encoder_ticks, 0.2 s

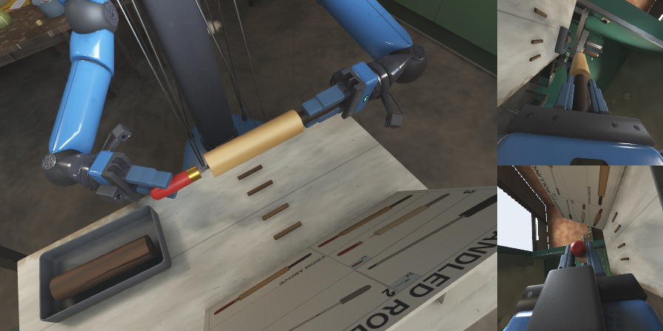R joints 41 -6 79 92 -84 -17, 464 -258 131, 74 68 1, 0 1 -100, 25. L joints 4 19 50 86 -98 169, 492 26 135, -8 -100 -1, 19 -3 98, 26. Torso joints 759. Base. Camera 779 -218 541, -53 19 -83, 53 84 -14
2518,1982,2942,3100,1088,1856,25,2098,2259,2611,3027,932,3968,26,759,0,0,2048

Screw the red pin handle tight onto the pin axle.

2512,1978,2945,3102,1094,1855,0,2098,2260,2608,3032,929,3965,0,759,0,0,2048
